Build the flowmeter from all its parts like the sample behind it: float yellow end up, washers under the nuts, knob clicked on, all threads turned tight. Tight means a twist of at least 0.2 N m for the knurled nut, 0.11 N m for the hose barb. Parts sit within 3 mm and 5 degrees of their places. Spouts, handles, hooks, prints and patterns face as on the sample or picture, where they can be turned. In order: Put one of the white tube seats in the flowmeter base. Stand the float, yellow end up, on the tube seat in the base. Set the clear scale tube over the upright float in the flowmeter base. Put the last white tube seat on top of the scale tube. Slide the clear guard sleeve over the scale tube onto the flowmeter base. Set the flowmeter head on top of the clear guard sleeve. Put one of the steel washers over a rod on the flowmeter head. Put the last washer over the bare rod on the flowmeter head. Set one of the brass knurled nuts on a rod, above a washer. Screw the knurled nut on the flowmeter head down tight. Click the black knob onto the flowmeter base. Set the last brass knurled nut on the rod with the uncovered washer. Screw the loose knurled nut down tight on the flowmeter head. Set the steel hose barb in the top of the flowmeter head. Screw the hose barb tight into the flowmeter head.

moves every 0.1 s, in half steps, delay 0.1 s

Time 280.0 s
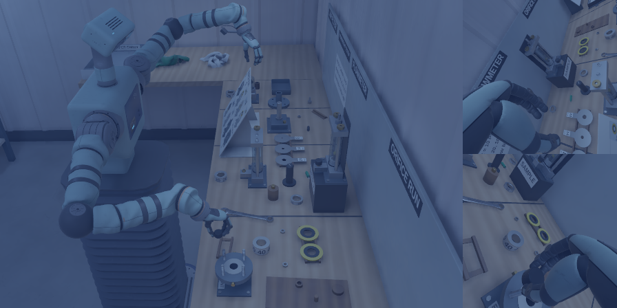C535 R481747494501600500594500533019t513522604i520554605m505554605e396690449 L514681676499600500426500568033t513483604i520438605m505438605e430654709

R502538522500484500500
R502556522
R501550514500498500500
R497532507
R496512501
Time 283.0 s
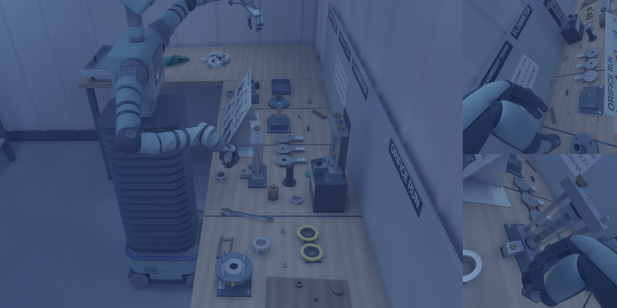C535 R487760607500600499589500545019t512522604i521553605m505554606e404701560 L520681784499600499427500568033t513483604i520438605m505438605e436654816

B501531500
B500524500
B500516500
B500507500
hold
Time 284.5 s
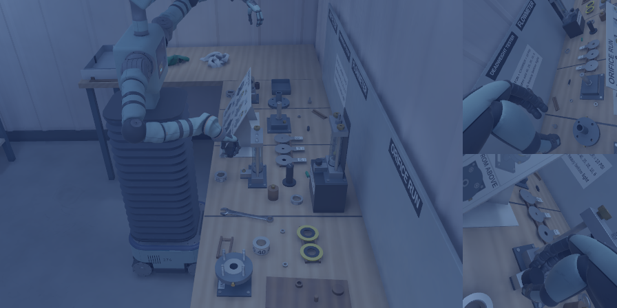C535 R488760623500600500589500545019t513522604i521553605m505554606e405701576 L521681799499600500427500568033t513483604i520438605m505438605e437654833

R502498502500484500500
R504498501500480500500
R506498501502476500500
R506498499502472500500
R506498499500470500500t502512497i498495498
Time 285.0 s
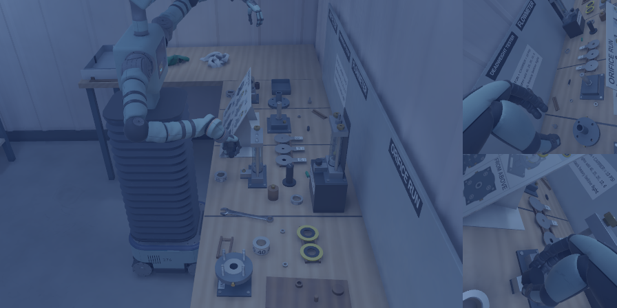C535 R490760623500600500581500559019t513522604i521553605m505554606e408700576 L521681800499600500427500568033t513483604i520438605m505438605e437654833

R504500499500472500500
R504500501502472500500
R506502501500472500500t501508498i499496499m500496499
R512510500500476500500
R522518500500482500500t501509498
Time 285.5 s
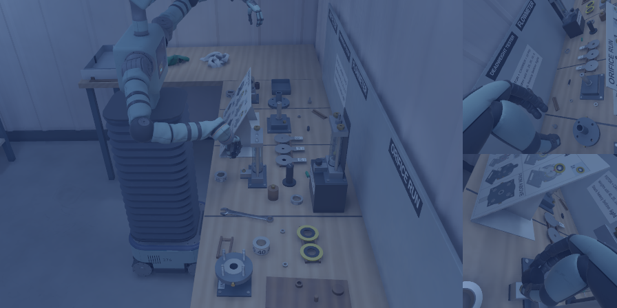C535 R492761623500600500561500579019t513522604i520554605m505554606e413701578 L521681799499600500427500568033t513483604i520438605m505438605e437654833

R533534500500490500500t501510498i499495499
R536546497t500511498i499494499m500495498
R528536499t500511497
R516520499m500494498
R506508499t500509497m500495498
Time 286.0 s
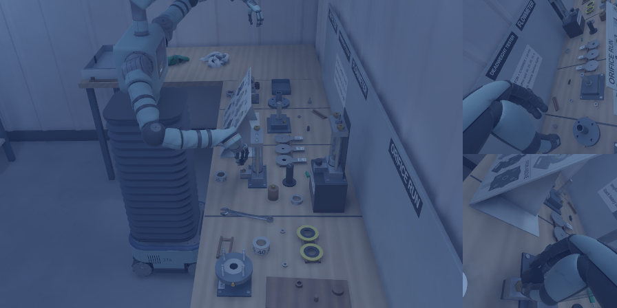C535 R500771623500600501554500584019t513522605i519554605m505554606e421710584 L521681799499600500427500568033t513483604i520438605m505438605e437654833

Rt500508498i500495498m500496498
hold
hold
Ri499496499
hold
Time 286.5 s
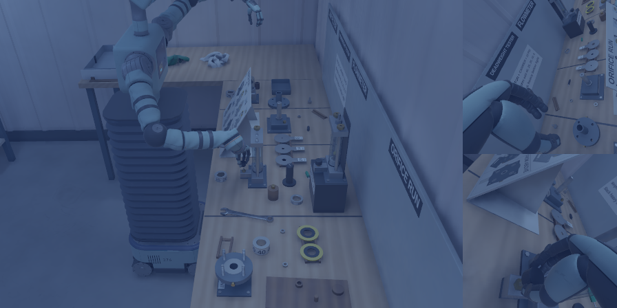C535 R501772623500600500554500584019t513522604i520553605m505554605e422711584 L521681800499600500427500568033t513483604i520438605m505438605e437654833

hold
R500496498
hold
hold
hold
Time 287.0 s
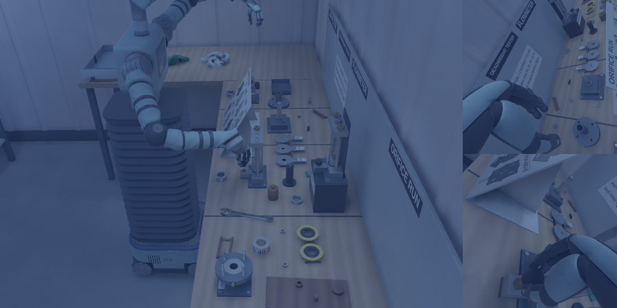C535 R501772622500600500554500584019t513522604i520554605m505554605e422711584 L521681799499600500427500568033t513483604i520438605m505438605e437654833

R500500502497500496500
R501504504497500494500
R498512502497500494500
R498518500
R498518500
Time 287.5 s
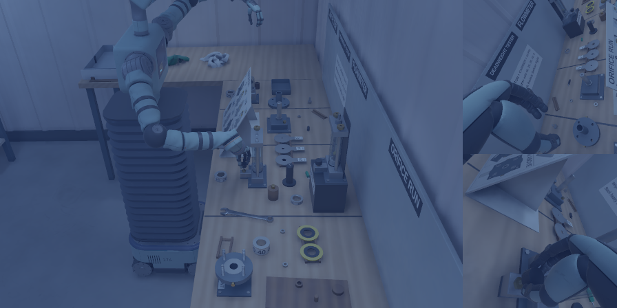C535 R502774623503600498554500584019t513522604i520554605m505554605e421712585 L521681800499600500427500568033t513483604i520438605m505438605e437654833

R498516500
R498514500
R498510500
R498504500
Rt499508498m500497499
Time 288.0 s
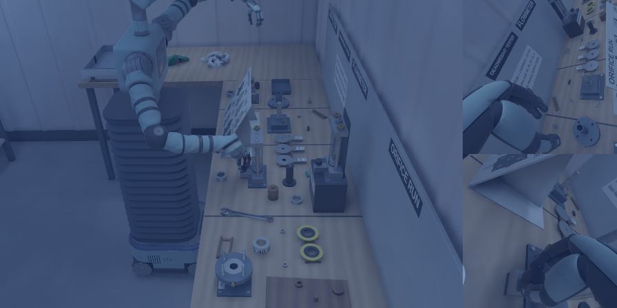C535 R502779623503600498554500584019t513522604i520554605m505554605e422715587 L521681799499600500427500568033t513483604i520438605m505438605e437654833

Rt499510498m500496499
Rt499511498i499495499
Rt501516496i499492498m500493498
Rt503530488i498485495m499485494
Rt506543475i497478490m499478488
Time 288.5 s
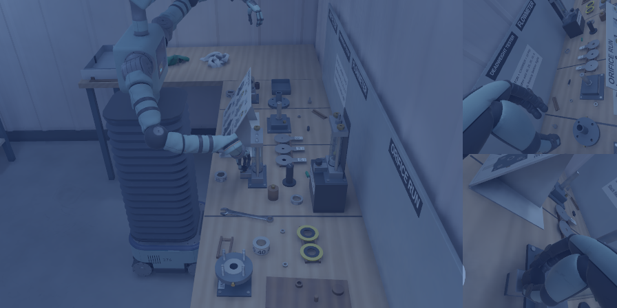C535 R502779623503600498554500584019t512523604i520553605m505554606e422715587 L521681800499600500427500568033t513483604i520438605m505438605e437654833

R500502500t507544473i496477489m499477488
R500506500t507544472i497476488m499477487
R500510500
R500514500
R500518500
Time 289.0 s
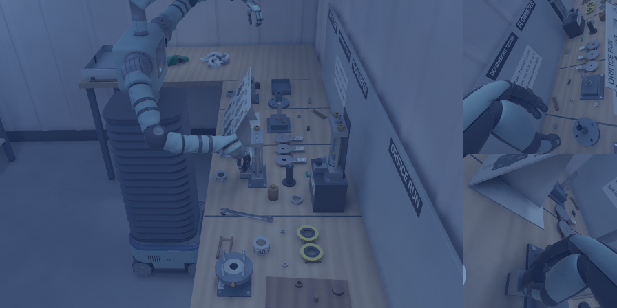C535 R502779623504600498554499584016t512523604i519552605m506553605e422715587 L521681800500600500427500568033t513483604i520438605m505438605e437654833

R498522498
R498524498
R500524498
R500524498t508545472i497478490m498478488
hold
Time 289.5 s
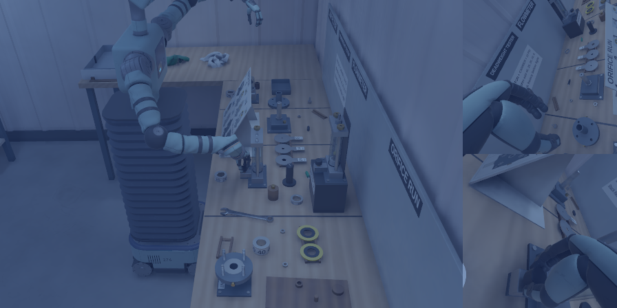C535 R502780623504600498555499584017t511522604i519551604m506551604e422716588 L520681800500600500427500568033t513483604i520438605m505438605e437654833

hold
hold
R498512498
R498504500
R498498500
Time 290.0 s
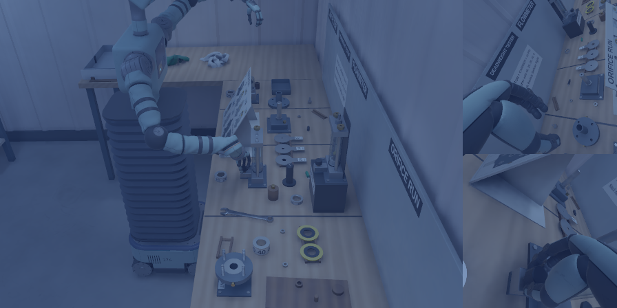C535 R502780623504600498555500584015t511523604i522550604m505552604e422716588 L521681800500600500427500568033t513483604i520438605m505438605e437654833

R498492500
hold
hold
hold
hold
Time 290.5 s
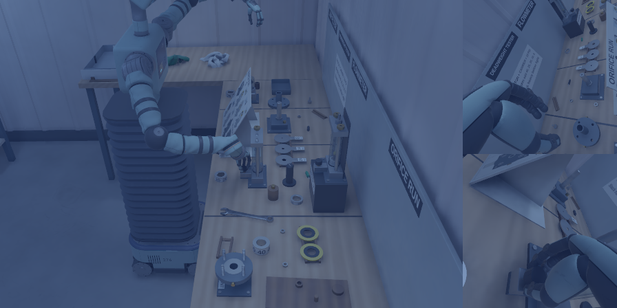C535 R502780623503600498554500584016t511523604i523551605m505552605e422716587 L521681799499600500427500568033t513483604i520438605m505438605e437654833

R498496500t506536483i495484493m499482491 L494508501500502500500t500503500i500497500m500497500
R498498500t502513496i498494498m500493497 L490522500500504500500t500504500i500496500m500496500
Rt500499500i500501500m499500500 L484542499500508500500t500503500
Rm498501500 L479562498500512500500
Rt500499500i500502500m499502500 L475580497500514500500
